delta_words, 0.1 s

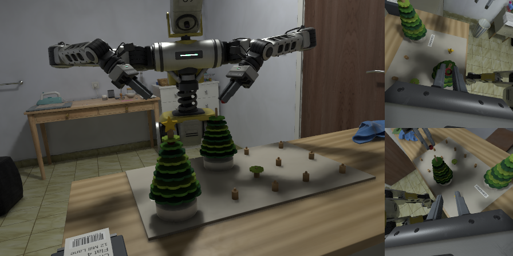R -153 101 896, 71 70 -8, -11 0 -99, 29. L 97 131 913, -66 71 -24, -34 0 94, 18. Base. Camera 377, -2 24 97, 100 6 0

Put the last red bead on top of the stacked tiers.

R right 0 L left 4 down 5 away 4 cw 1 close 6 B500500500
